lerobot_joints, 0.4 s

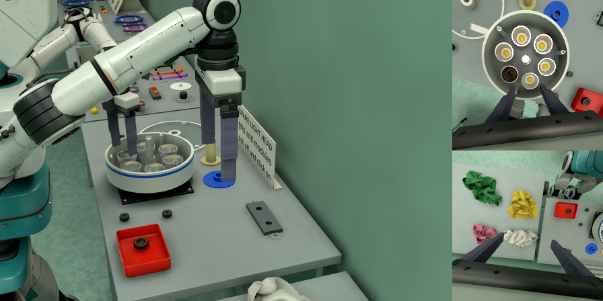R joints 145 44 -126 57 -61 115 -172, 462 -423 403, 0 0 -100, 0 100 0, 128. L joints 112 45 -99 127 -75 86 110, 339 153 148, 1 -1 -100, 49 -87 1, 67. Torso joints 365. Camera 246 -1251 866, 24 85 -47, 96 -27 0
{"right_j1.pos": 145.1, "right_j2.pos": 43.6, "right_j3.pos": -125.7, "right_j4.pos": 57.4, "right_j5.pos": -61.3, "right_j6.pos": 115.1, "right_j7.pos": -172.0, "right_grip.pos": 100, "left_j1.pos": 111.5, "left_j2.pos": 45.1, "left_j3.pos": -99.0, "left_j4.pos": 127.3, "left_j5.pos": -74.8, "left_j6.pos": 85.6, "left_j7.pos": 110.1, "left_grip.pos": 53, "t1.pos": 364.6}

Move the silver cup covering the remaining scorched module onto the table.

{"right_j1.pos": 145.1, "right_j2.pos": 43.5, "right_j3.pos": -125.7, "right_j4.pos": 57.3, "right_j5.pos": -61.4, "right_j6.pos": 115.2, "right_j7.pos": -172.1, "right_grip.pos": 100, "left_j1.pos": 111.0, "left_j2.pos": 56.8, "left_j3.pos": -104.0, "left_j4.pos": 128.2, "left_j5.pos": -78.8, "left_j6.pos": 86.0, "left_j7.pos": 126.4, "left_grip.pos": 53, "t1.pos": 364.2}
